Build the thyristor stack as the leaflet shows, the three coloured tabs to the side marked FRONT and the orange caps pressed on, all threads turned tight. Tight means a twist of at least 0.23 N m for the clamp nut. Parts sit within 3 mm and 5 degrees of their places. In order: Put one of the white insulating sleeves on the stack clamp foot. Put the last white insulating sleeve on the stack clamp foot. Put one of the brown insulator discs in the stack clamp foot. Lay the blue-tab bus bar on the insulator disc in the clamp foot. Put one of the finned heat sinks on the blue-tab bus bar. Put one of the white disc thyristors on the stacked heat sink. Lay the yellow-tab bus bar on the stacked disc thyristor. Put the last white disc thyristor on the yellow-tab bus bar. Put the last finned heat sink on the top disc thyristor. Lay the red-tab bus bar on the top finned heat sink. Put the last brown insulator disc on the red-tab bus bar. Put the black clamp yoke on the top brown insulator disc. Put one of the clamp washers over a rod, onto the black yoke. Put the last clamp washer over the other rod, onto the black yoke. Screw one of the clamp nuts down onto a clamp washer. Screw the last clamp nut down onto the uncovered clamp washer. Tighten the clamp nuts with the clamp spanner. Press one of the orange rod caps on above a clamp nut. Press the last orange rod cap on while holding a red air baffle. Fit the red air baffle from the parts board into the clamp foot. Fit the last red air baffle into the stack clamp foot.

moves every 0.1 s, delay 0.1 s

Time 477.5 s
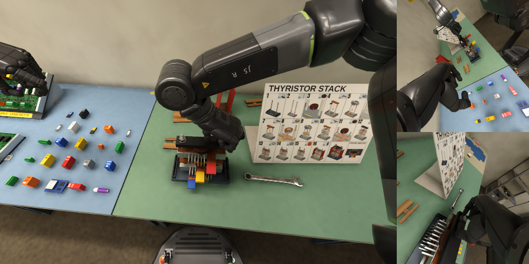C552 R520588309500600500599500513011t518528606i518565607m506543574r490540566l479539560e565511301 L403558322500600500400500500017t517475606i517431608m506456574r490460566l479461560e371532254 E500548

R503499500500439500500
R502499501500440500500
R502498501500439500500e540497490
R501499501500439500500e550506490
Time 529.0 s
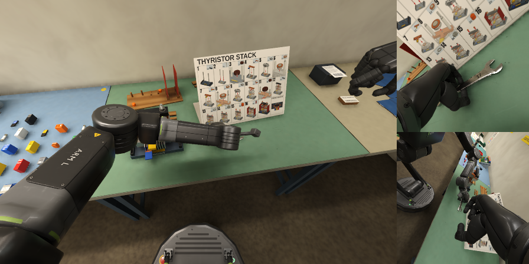C552 R603558322500600500400500500017t517525607i517569608m506544575r490540566l479539559e633527252 L525638347500600508514508401007t518470606i518439608m506456574r490460566l479461560e452570307 E500548

Lt500500501i500501499
Lt500499499i500502498m500500499r500500499l500500499
Lt500497498i501504497m500500497r500500497l500500497
Ll501500497
Lt501496499i501505498m500500497r500500497
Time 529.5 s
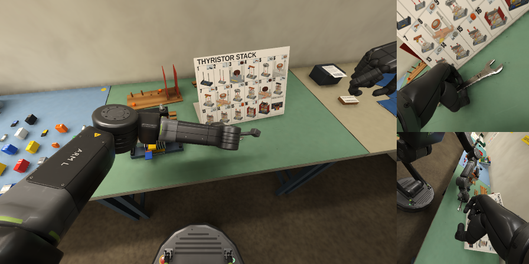C552 R603558322500600500400500500017t517525607i517569608m506544575r490540566l479539559e633527252 L525638347500600508514508401006t518469606i518440607m506456573r490460565l479461559e452570307 E500548

L499498499t500497499m500500497r500500497l501499497
L499492499m500500497
L499485499m500500497r500500497
L499477500t500499499i501505498m500500497r500500497l500500498
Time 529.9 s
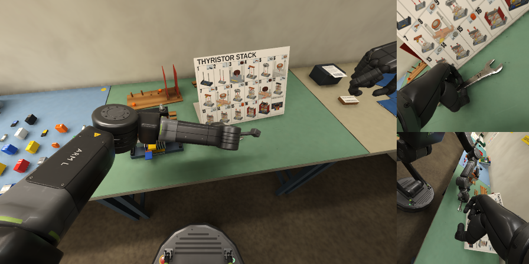C552 R603558322500600500400500500017t517525607i517569608m506544575r490540566l479539559e633527252 L525638346500600508514508401005t518467606i518440608m507456569r490460561l479460555e452570307 E500548

L499473499
L499476499t500498498m500500497r500499497l500499498
L499482499
L499490499
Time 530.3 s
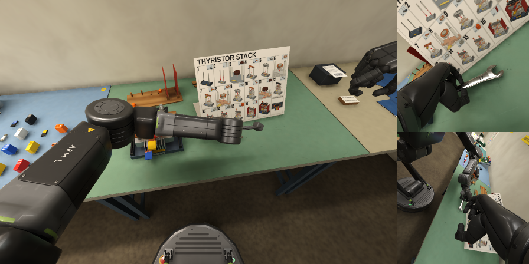C552 R603558322500600500400500500017t517525607i517569608m506544575r490540566l479539559e633527252 L525629346500600509514509401005t518468606i519441608m507456566r490460559l479460553e451566308 E500548

Lt500497498m500499498r499499499l500499499
hold
hold
Lr500499499
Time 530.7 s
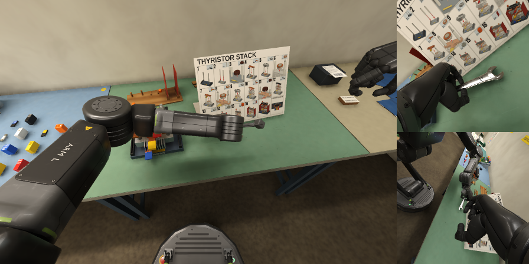C552 R603558322500600500400500500017t517525607i517569608m506544575r490540566l479539559e633527252 L525627346500600508514508401005t518468607i519441608m507455563r490458557l478459551e451565308 E500548

hold
hold
L499488499e501491502
L499476499500501500500e498484503
L499459500499503499500e494477504
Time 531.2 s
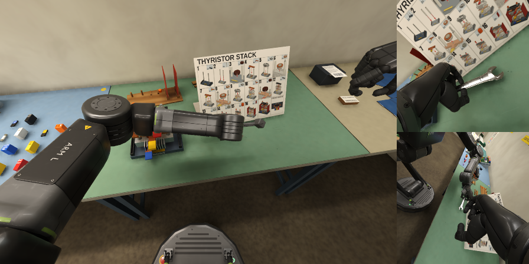C552 R603558322500600500400500500017t517525607i517569608m506544575r490540566l479539559e633527252 L525624346500600509514509401005t518468607i519441608m507455563r490458556l478458551e450562309 E500548

L499449499498504498500e492473504
L499442500498504498500e490470503
L499440499498505498500e492469502
L498438499498505498500e491469501
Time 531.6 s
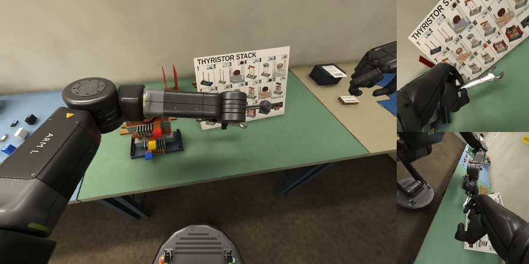C552 R603558322500600500400500500017t517525607i517569608m506544575r490540566l479539559e633527252 L525607347502600507510506401005t518468607i519441608m507455563r490458556l478458551e447555310 E500548

L495438499498505498500e490469500
L489440500498506498500e485472499
L479443501498507497500e476475497
L466453502497508497500e461481494
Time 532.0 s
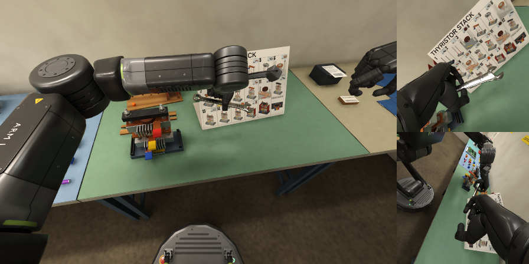C552 R603558322500600500400500500017t517525607i517569608m506544575r490540566l479539559e633527252 L521581347505600503501503400005t518468607i519441608m507455563r490458556l478458551e440541310 E500548

L454463503496509496500
L445477504496509496500
L441488504496509496500
L439495504497508497500
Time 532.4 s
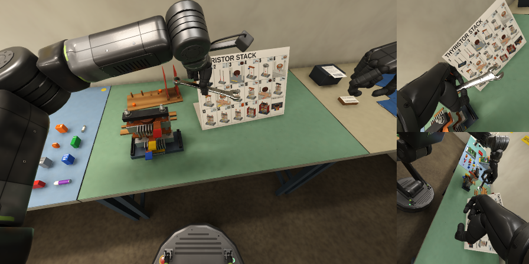C552 R603559322500600500400500500017t517525607i517569608m506544575r490540566l479539559e633527252 L506572348510600498491499400005t518468607i519441608m507455563r490458556l478458551e425539307 E500548

L438498504497508497500e445510476
L439499504497508497500e449508473
L439499504497509497500e452508470
L439498504497509497500
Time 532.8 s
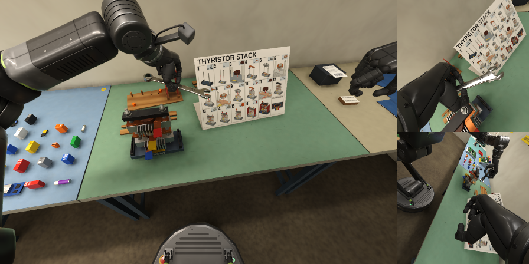C552 R603558322500600500400500500017t517525607i517569608m506544575r490540566l479539559e634527252 L481571350514599492479495402005t518468607i519440608m507455563r490458556l478458551e399543295 E500548

L438499504496508497500
L438499504496508497500
L439500504496508497500
L442504504497508497500
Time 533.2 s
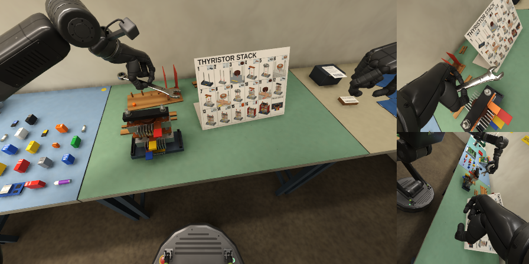C552 R603559322500600500400500500017t517525607i517569608m506544575r490540566l479539559e634527252 L461571351516598487469492405005t518468607i519440608m507455563r490458556l478458551e389546287 E500548

L448509503498507497500t501497497r500499499
L463517502498505498500
L479522500499503499500
L493521499
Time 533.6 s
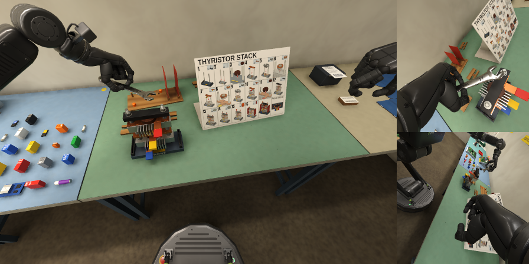C552 R603558323500600500400500500017t517525607i517569608m506544575r490540566l479539559e634527252 L443576353518597482461490408005t518468607i519440608m507455563r490457556l478458551e382550278 E500548

L498514499e497503496
L500506499e499499499
hold
hold
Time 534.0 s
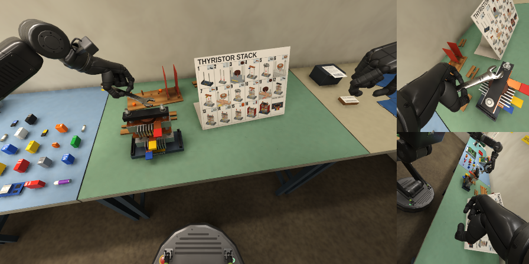C552 R603558322500600500400500500017t517525607i517569608m506544575r490540566l479539559e634527252 L442581353518597482461490409005t518468607i519440608m507455563r490457556l478458551e381552277 E500548

hold
hold
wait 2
L500505496500498499500
L502510493501496498500
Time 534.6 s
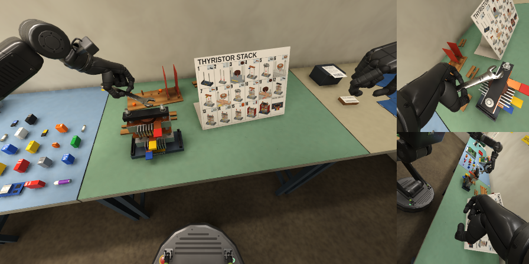C552 R603558322500600500400500500017t517525607i517569608m506544575r490540566l479539559e634527252 L443582352518597482461490408005t518468607i519440608m507455563r490457556l478458551e380552276 E500548

L504512492501496498500
L506509493501497498500
L507505495
L508503497
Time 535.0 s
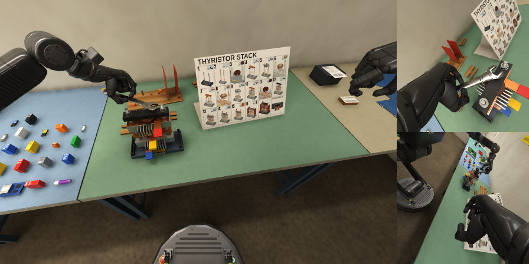C552 R603558322500600500400500500017t517525607i517569608m506544575r490540566l479539559e634527252 L445586350521596484465492407005t518468607i519440608m507455563r490457556l478458551e379554274 E500548

Li500504499
hold
hold
hold
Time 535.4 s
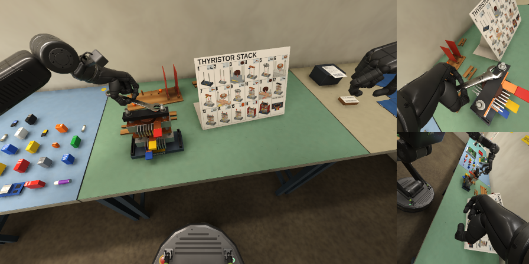C552 R603558322500600500400500500017t517525607i517569608m506544575r490540566l479539559e634527252 L446587350521596484465492407005t518467606i518440609m507455563r490457556l478458551e379554275 E500548

hold
hold
hold
L500499498502501498500
L500498498503501497500
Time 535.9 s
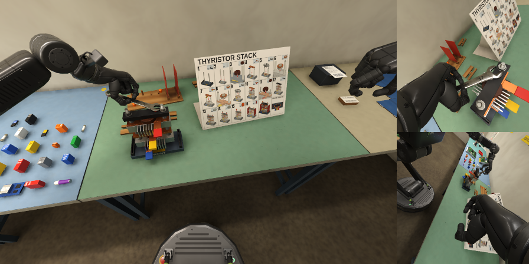C552 R603558322500600500400500500017t517525607i517569608m506544575r490540566l479539559e634527252 L446587350521596484465492407005t518467606i518440609m507455563r490457556l478458551e379554275 E500548

L500499497
L501498498
hold
L502498499
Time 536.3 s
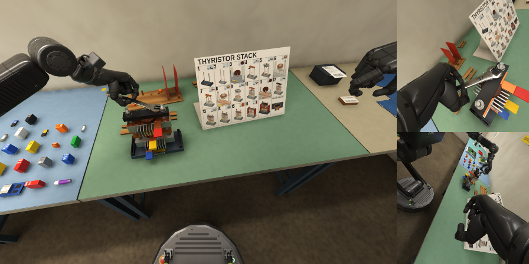C552 R603558322500600500400500500017t517525607i517569608m506544575r490540566l479539559e634527252 L447587350524596486464495407005t518467606i518440609m507455563r490457556l478458551e378555273 E500548

hold
L501499500
L501499501
L501499501
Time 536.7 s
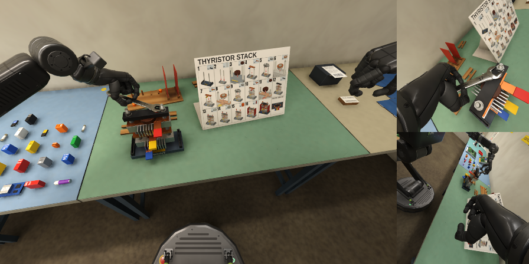C552 R603558322500600500400500500017t517525607i517569608m506544575r490540566l479539559e634527252 L447586350524596486464495407005t518467606i518440609m507455563r490457556l478458551e379555274 E500548

L502499501500501500500
L502498501500503500500
L504498502501505500500
L505498502501506500500i501506497
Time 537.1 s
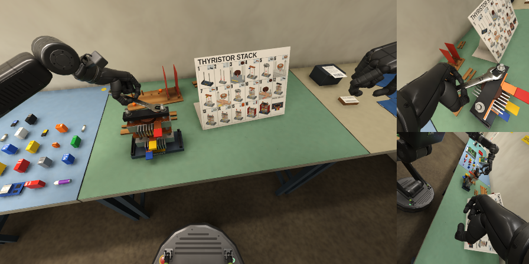C552 R603558322500600500400500500017t517525607i517569608m506544575r490540566l479539559e634527252 L448586351523596485461495408005t518467606i518440609m507455563r490457556l478458551e380555275 E500548

L506499503500506500500
L505499502500506500500
L504498501
L503498499
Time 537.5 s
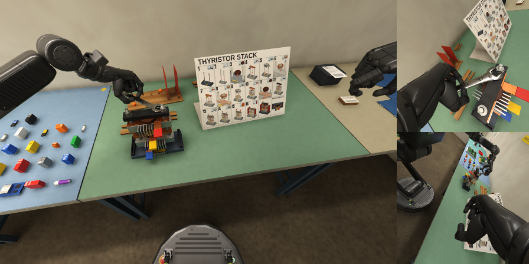C552 R603558322500600500400500500017t517525607i517569608m506544575r490540566l479539559e634527252 L449587352522596484455496411005t518467606i518440609m507455563r490457556l478458551e382555277 E500548

L502498498500501500500
hold
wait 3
L501500498500500499500
L499500498499499498500
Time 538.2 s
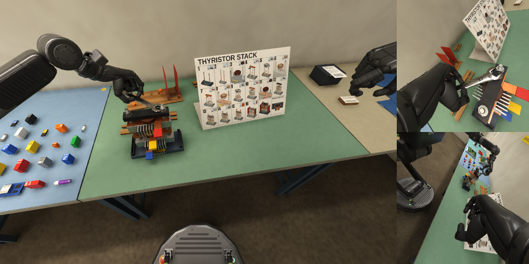C552 R603558322500600500400500500017t517525607i517569608m506544575r490540566l479539559e634527252 L449586353522596484454496411005t518467606i518440609m507455563r490457556l478458551e382555277 E500548

hold
L498498499
L498497499
L498496500
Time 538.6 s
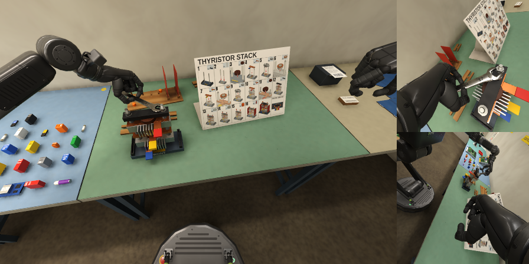C552 R603558322500600500400500500017t517525607i517569608m506544575r490540566l479539559e634527252 L449587353524596483455495411005t518467606i518440609m507455563r490457556l478458551e381556277 E500548

Lt499498498i501506496
hold
hold
hold
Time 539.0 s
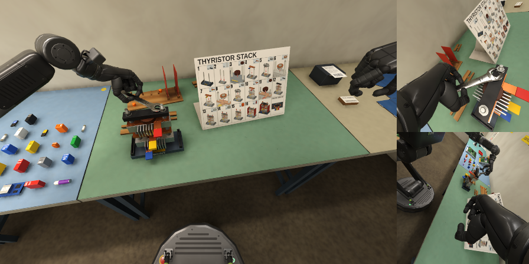C552 R603558322500600500400500500017t517525607i517569608m506544575r490540566l479539559e634527252 L449586353524596483455495411005t518467606i518440609m507455563r490457556l478458551e381555277 E500548

hold
hold
hold
hold
hold
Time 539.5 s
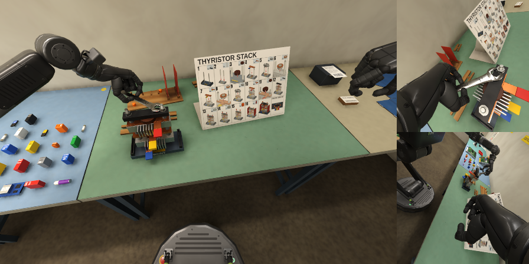C552 R603558322500600500400500500017t517525607i517569608m506544575r490540566l479539559e634527252 L449586353524596483455495411005t518467606i518440609m507455563r490457556l478458551e381555277 E500548

hold
hold
hold
hold
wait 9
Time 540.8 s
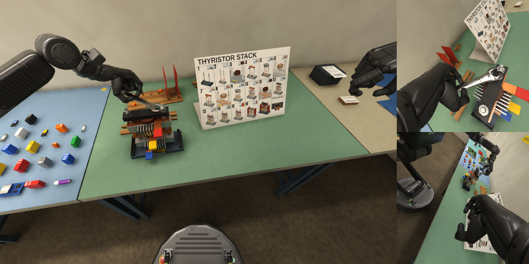C552 R603558322500600500400500500017t517525607i517569608m506544575r490540566l479539559e634527252 L448586353524596483455495411005t518467606i518440609m507455563r490457556l478458551e381555277 E500548

hold
hold
hold
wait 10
L500499500498501499500
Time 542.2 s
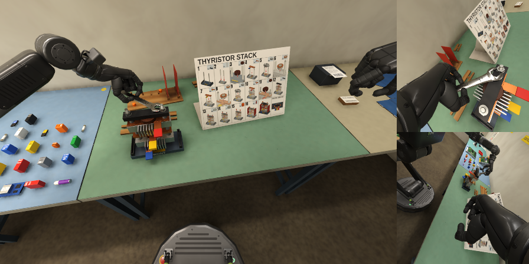C552 R603558322500600500400500500017t517525607i517569608m506544575r490540566l479539559e634527252 L448586353524596483455495411005t518467606i518440609m507455563r490457556l478458551e381555277 E500548

L500499502497503498500
L501499503
L501498503499503499500
L501498501
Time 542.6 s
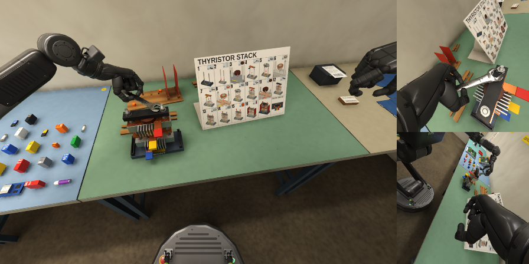C552 R603558322500600500400500500017t517525607i517569608m506544575r490540566l479539559e634527252 L449586354525595479452493412005t518467606i518440609m507455563r490457556l478458551e383556279 E500548

L501498500
hold
L501499498
L502498498
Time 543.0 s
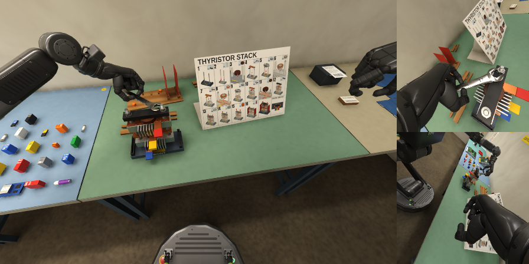C552 R603558322500600500400500500017t517525607i517569608m506544575r490540566l479539559e634527252 L449586354525595479452493413005t517467606i518440609m507455563r490457556l478458551e383556279 E500548

hold
L503498497
L503499496500499500500
L503499495500498500500
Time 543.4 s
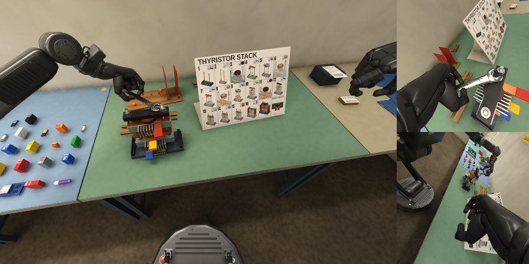C552 R603558322500600500400500500017t517525607i517569608m506544575r490540566l479539559e634527252 L450586354525595479452493412005t517467606i518440608m507455563r490457556l478458551e383556279 E500548

L502499495500498500500
hold
hold
hold
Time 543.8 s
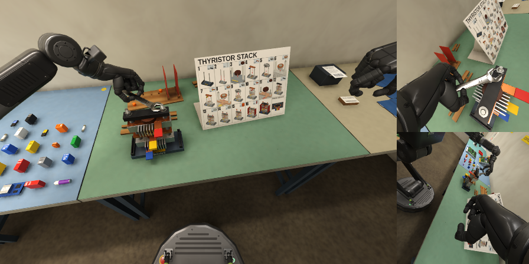C552 R603558322500600500400500500017t517525607i517569608m506544575r490540566l479539559e634527252 L450586353525595480454493412005t516467606i518440608m507455563r490457556l478458551e383556278 E500548

hold
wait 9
L501498498
L499499499
L498499499
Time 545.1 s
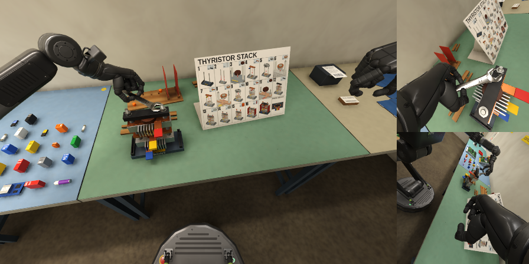C552 R603558322500600500400500500017t517525607i517569608m506544575r490540566l479539559e634527252 L450586353525595480454493412005t516467606i518440608m507455563r490457556l478458551e383556278 E500548

L498499499
L498498500497500501500
L499497501494500503500
L500497501492500504500
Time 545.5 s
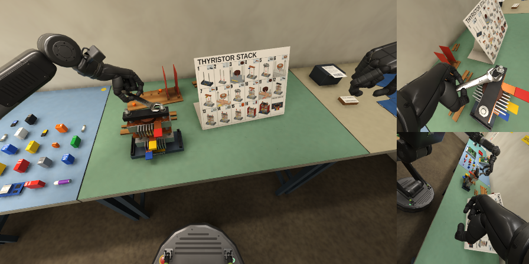C552 R603558322500600500400500500017t517525607i517569608m506544575r490540566l479539559e634527252 L449586353524594478454491412005t517467606i518440608m507455563r490457556l478458551e383555280 E500548

L501497501492500504500
L500497500493500504500
L500497500494500503500
L499498499497500502500
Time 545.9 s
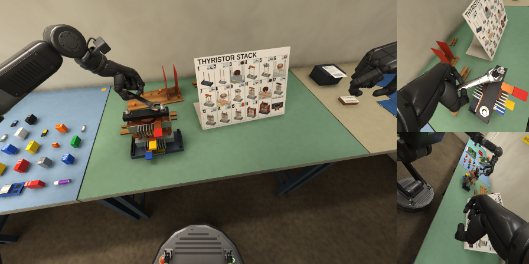C552 R603558322500600500400500500017t517525607i517569608m506544575r490540566l479539559e634527252 L449586353519593468454480413005t517467606i518440608m507455563r490457556l478458551e387553284 E500548

Le501494502
L499499499
hold
hold
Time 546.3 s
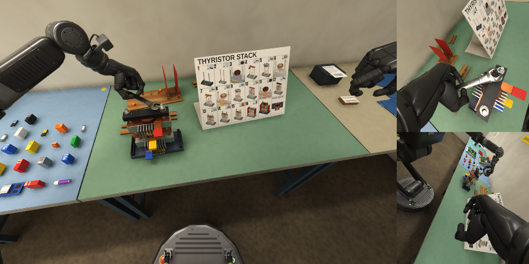C552 R603558322500600500400500500017t517525607i517569608m506544575r490540566l479539559e634527252 L449585353518592466455478414005t517467606i518440608m507455563r490457556l478458551e387552285 E500548

hold
hold
hold
L500500499
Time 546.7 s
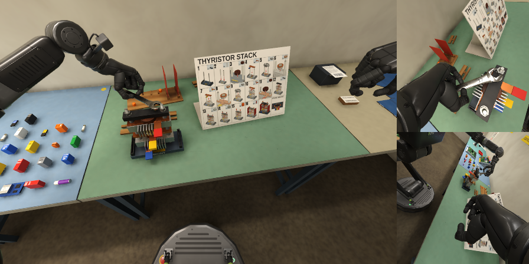C552 R603558322500600500400500500017t517525607i517569608m506544575r490540566l479539559e634527252 L449585353518592466455478414005t517467606i518440608m507455563r490457556l478458551e387552285 E500548

hold
L500501498
L500500498
L500499498500499500500
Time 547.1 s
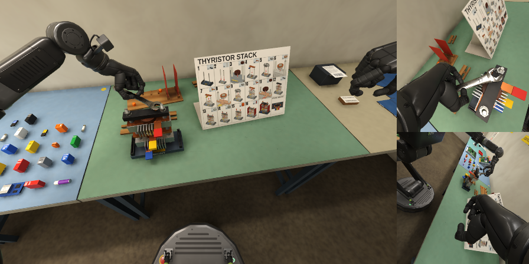C552 R603558322500600500400500500017t517525607i517569608m506544575r490540566l479539559e634527252 L449586353518592466455478414005t517467606i518440608m507455563r490457556l478458551e387552284 E500548

L501498499
L501498499
hold
L500498498
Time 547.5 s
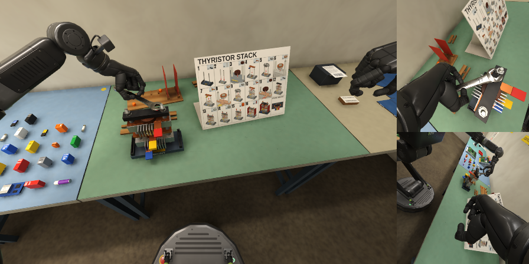C552 R603558322500600500400500500017t517525607i517569608m506544575r490540566l479539559e634527252 L450586353518592466455478413005t517467606i518440608m507455563r490457556l478458551e387552284 E500548

L501498498
L500498498500499500500
L500499498
hold
